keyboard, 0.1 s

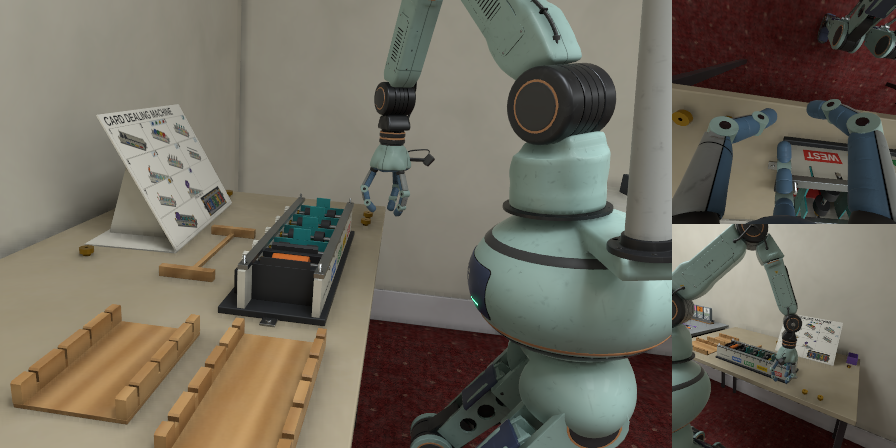R 145 291 1181, 4 100 0, -48 2 -88, 43, tips 0 -17 147, 31 18 147, -31 18 146. Base. Camera 368, 2 28 96, 100 -7 0

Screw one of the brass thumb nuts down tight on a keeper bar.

> a7 f3 w16 q4 x1
